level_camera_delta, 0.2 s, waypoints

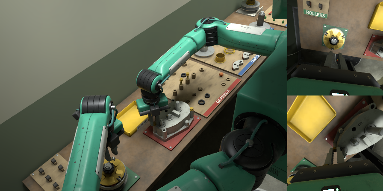R -40 802 725, 0 100 0, 97 0 26, 12. L -177 706 512, 0 100 0, 66 0 75, 19. Base. Camera 880, -7 67 74, 99 10 0

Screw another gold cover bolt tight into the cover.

R500500501500559500488 L500500500500500500500 B500500500
